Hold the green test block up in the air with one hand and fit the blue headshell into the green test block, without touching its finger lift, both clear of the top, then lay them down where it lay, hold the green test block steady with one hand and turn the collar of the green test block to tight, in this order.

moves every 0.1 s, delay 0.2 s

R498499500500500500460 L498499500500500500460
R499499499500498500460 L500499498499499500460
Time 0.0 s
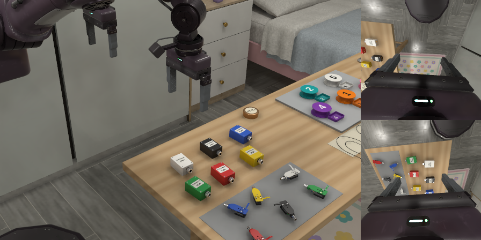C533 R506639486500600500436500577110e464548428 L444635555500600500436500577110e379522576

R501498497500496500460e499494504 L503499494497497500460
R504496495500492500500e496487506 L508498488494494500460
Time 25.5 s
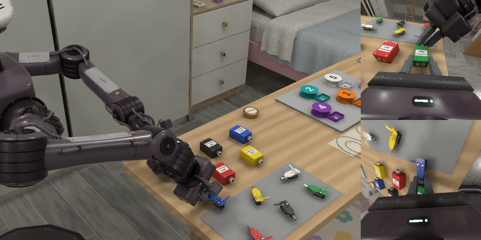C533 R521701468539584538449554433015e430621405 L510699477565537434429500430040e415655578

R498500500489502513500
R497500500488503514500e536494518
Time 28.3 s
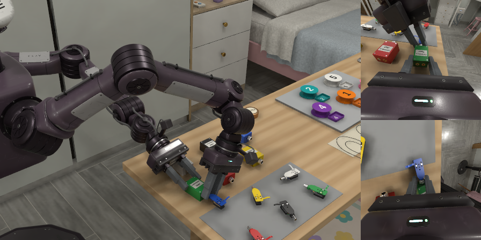C533 R520701466468589468429455447019e475609468 L510699477565538434429500430040e415655578

R498499500512497490500
R498499500514496488500
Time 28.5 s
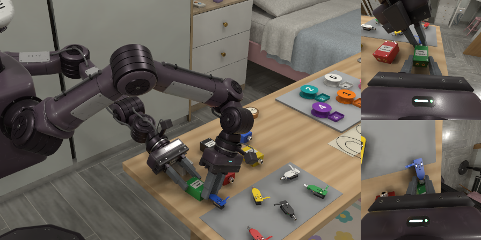C533 R520701466470590469428457445019e474608465 L510699477565538434429500430040e415655577

R499499500515496487500
R500499501514496487500e477506450
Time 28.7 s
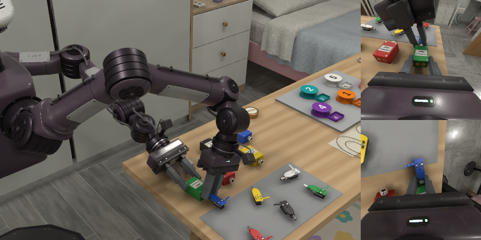C533 R520701466476594476427467440019e471606455 L511699477565538434428500430040e415655577

R500499501514495487500
R500499501514495487500
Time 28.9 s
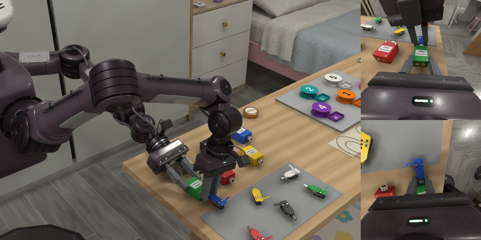C533 R520701466486598486427481435020e466607442 L511699477565538434429500430040e415655577

R500500501513495486500
R500499501512495486500e472517464
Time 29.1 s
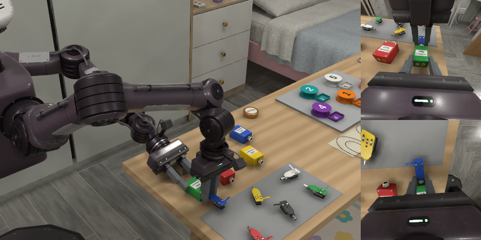C533 R520701466496600496428495431020e460609432 L511699477565538434429500430040e415655577

R499499502512495486500
R499498502513496486500
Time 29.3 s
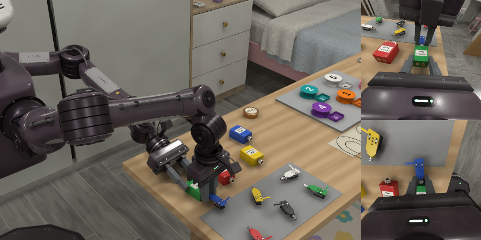C533 R520701467507600506431509429020e455614421 L511699477565538434429500430040e415655577

R499498502513496486500
R499497502512496486500
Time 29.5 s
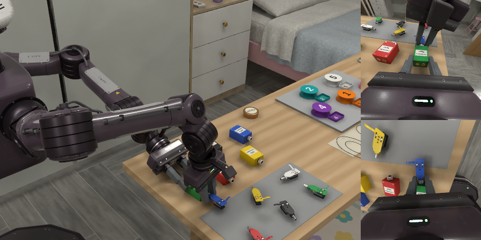C533 R521701467517597516435523428020e448616415 L511699477565538434429500430040e415655577

R498497502511496487500
R498497501509497490500
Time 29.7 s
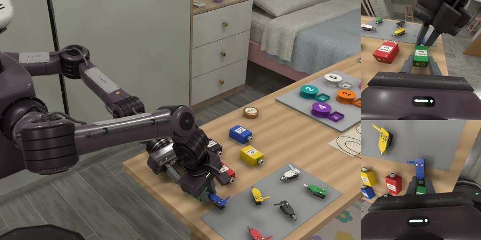C533 R521701467527593526440537429019e440619410 L511699477565537434429500430040e415655578

R498497501506498494495
hold
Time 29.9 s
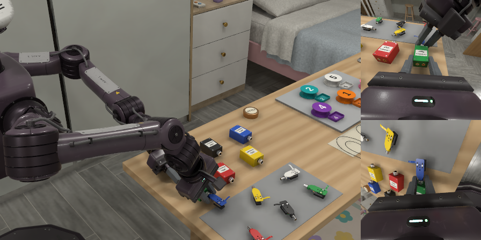C533 R521701467535587534446548431019e433620406 L511699477565537434429500430040e415655578

hold
hold
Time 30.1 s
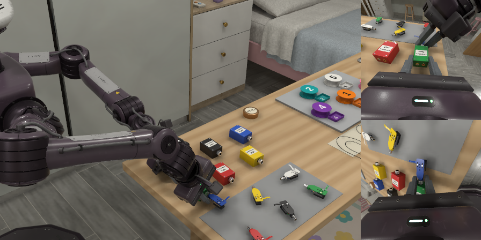C533 R521701467539584538449554433019e430621405 L510699477565537434429500430040e415655578

R497499500500500500495
hold
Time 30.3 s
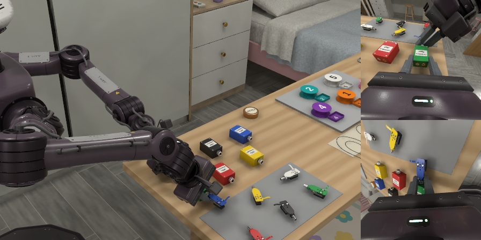C533 R521701468539583539450555433015e430621405 L511699477565537434429500430040e415655578

R497499500499499501500
R498499501496499505500
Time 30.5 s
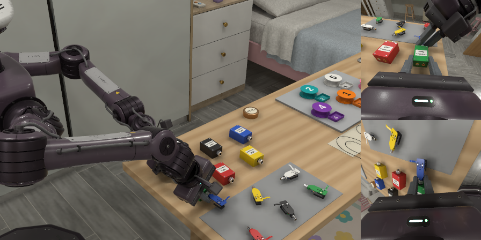C533 R521701468540583539450555433015e429621405 L511699477565537434429500430040e415655578

R497499500493500509500
R497500500491502512500
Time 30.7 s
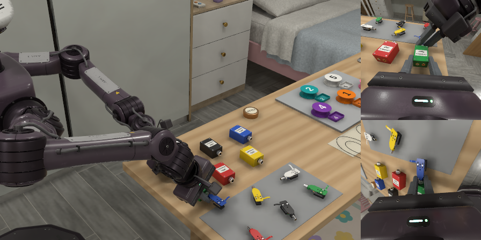C533 R521701467540583538450555433015e429621405 L510699477565537434429500430040e415655578

R497500500489503514505
R497499500488504515500
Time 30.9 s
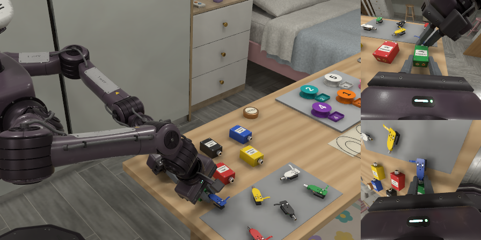C533 R521701467535588534446548431015e433620407 L511699477565537434429500429040e415655578

R498499500487504515500e539494523
R498499499487504514500
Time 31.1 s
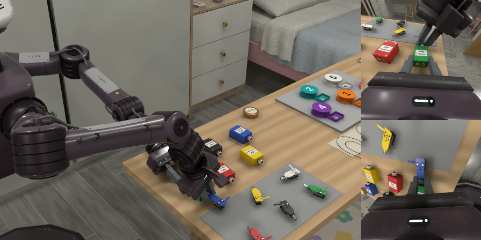C533 R521701467526593526440537429015e440619409 L511699477565538434429500429040e415655577

R497499499487505514500
R497499499487505514500e529478543
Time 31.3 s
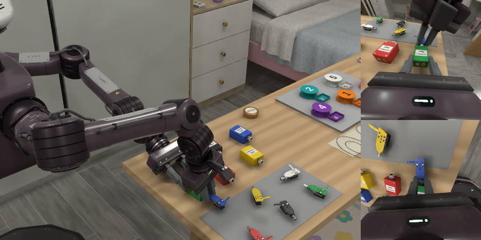C533 R521701467516597516435523428014e448618414 L511699477566538434429500429040e415655577

R497499500487505513500e525473552
R498499500487505513505
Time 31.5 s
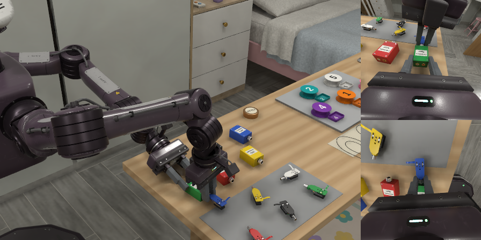C533 R520701467506600506430508429014e456615421 L511699477565538434429500430040e415655577

R498499500487505513500
R498499500486505512500
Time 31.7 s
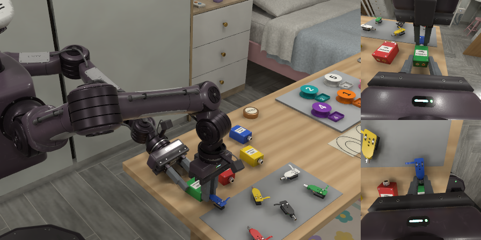C533 R520701466498600498428497430014e461609432 L511699477565538434429500430040e415655577

R498498500486505511500
R498498501488504510500
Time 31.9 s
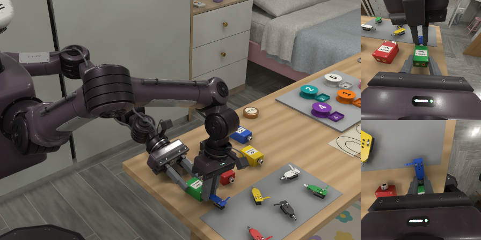C533 R520701466485598486427480435014e466607443 L511699477565538434429500430040e415655577

R498499501490504508510
R497499501494503505506
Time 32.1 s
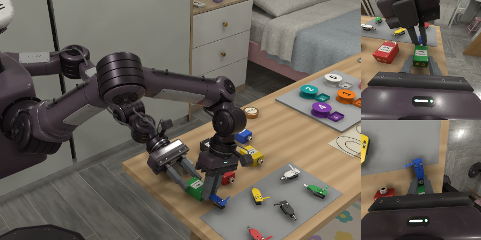C533 R520701466478595478427470439014e471606455 L511699477565538434429500430040e415655577

hold
hold
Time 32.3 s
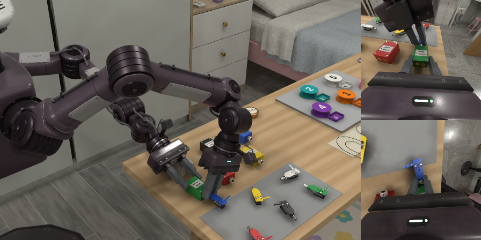C533 R520701466469590470429457445014e474608465 L511699477565538434429500430040e415655578

R497498500
hold
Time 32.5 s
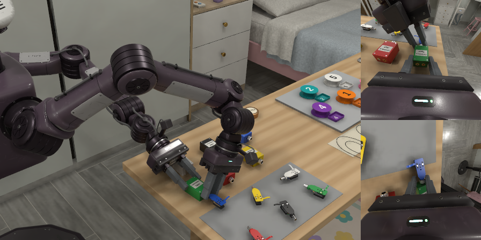C533 R520701466468589468429455446024e475609468 L510699477565537434428500430040e415655578

hold
R498498500503499497500
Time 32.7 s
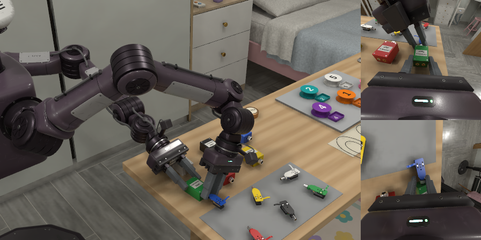C533 R520701466468589468429455446024e475609468 L510699477565538434428500430040e415655578

R498498500508498493500
R498499499512497490500
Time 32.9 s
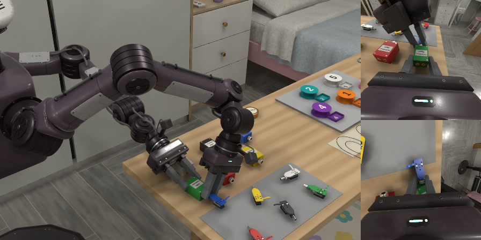C533 R520701466468589468429455446020e475609468 L510699477565538434429500430040e415655578

R498499499514496489500
R499499500514496488500
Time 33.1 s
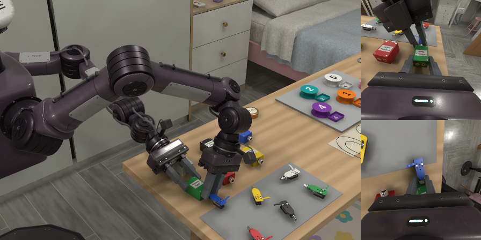C533 R520701467473592472428462443020e472607461 L510699477565538434428500430040e415655578

R500499501514496487500e478506450
R500499502514496487500
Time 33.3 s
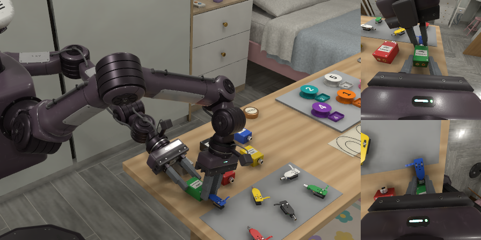C533 R520701466481596481427474437020e468606449 L511699477565538434428500430040e415655577

R500499502514495487500
R500499501513495486500
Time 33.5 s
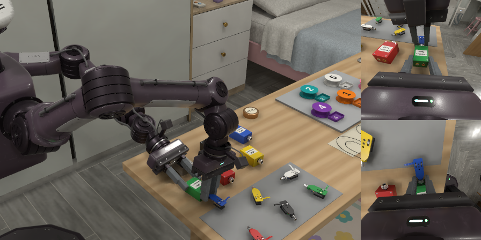C533 R520701466491599491427487433020e463607437 L511699477565538434429500430040e415655577

R500499501513495486500
R499499501513495486500e469514469
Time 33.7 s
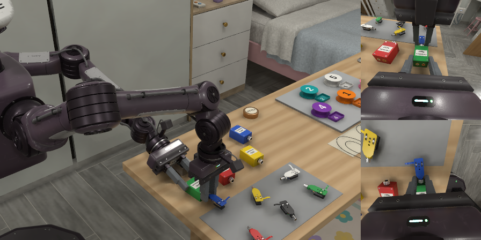C533 R520701467501600501429502430020e458611427 L511699477565538434429500430040e415655577

R499499502512495486500
R499498502512496486500
